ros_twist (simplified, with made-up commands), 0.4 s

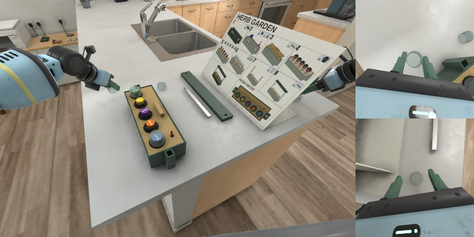R 638 -563 971, 47 34 -81, 60 -80 1, 68. L 737 215 967, 53 -25 -81, -41 -91 1, 41. Base. Head -6 47. Camera 179 -8 1343, 68 -7 -73, -10 -100 0

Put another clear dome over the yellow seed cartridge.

right_twist: {linear: {x: 0.000, y: 0.000, z: -0.074}, angular: {x: 0.00, y: 0.00, z: 0.00}}
right_gripper: {position: 0.068}
left_twist: {linear: {x: 0.000, y: 0.000, z: 0.000}, angular: {x: 0.00, y: 0.00, z: 0.00}}
left_gripper: {position: 0.031}
cmd_vel: {linear: {x: 0.000, y: 0.000}, angular: {z: 0.000}}
head: {pan: 0.00, tilt: 0.00}
